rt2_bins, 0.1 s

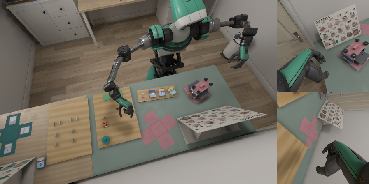R 642 -580 173, 72 -25 -64, 32 95 0, 33, tips 15 14 124, 15 80 126, 7 43 74, -10 40 66, -22 39 59. L 473 254 212, 0 -31 -95, -100 0 0, 33, tips 15 -23 124, 24 -71 125, 7 -71 125, -10 -40 66, -21 -39 60. Base. Camera 897 -530 1021, -43 8 -90, 25 97 -4

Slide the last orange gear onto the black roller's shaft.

0 128 128 128 128 128 128 166 128 128 128 128 128 128 128 128 128 128 128 128 128 128 128 128 128 128 128 128 128 168 128 128 128 128 128 128 128 128 128 128 128 128 128 128 128 123 112 128
